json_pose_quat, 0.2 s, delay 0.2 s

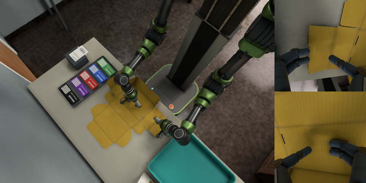R 504 -44 807, 4 18 -98, 1 -98 -18, 40, tips 0 -29 129, 12 28 131, -12 28 130. L 487 191 826, 0 -19 -98, -1 -98 19, 44, tips 0 29 129, 12 -33 132, -12 -33 132. Base. Camera 712 185 1943, -24 -23 -94, -72 69 2
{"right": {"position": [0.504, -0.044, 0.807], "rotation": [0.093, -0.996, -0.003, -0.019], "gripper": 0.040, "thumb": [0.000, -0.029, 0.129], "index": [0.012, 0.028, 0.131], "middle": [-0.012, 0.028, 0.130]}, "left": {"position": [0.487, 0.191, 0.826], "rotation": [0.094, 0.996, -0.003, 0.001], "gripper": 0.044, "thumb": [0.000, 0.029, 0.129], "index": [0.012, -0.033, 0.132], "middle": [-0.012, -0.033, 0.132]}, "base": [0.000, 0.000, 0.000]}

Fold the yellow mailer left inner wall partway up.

{"right": {"position": [0.501, -0.044, 0.796], "rotation": [0.104, -0.994, -0.004, -0.018], "gripper": 0.049, "thumb": [0.000, -0.028, 0.129], "index": [0.012, 0.035, 0.134], "middle": [-0.012, 0.038, 0.138]}, "left": {"position": [0.487, 0.147, 0.866], "rotation": [0.159, 0.987, -0.008, 0.020], "gripper": 0.035, "thumb": [0.000, 0.028, 0.129], "index": [0.012, -0.024, 0.130], "middle": [-0.012, -0.023, 0.129]}}
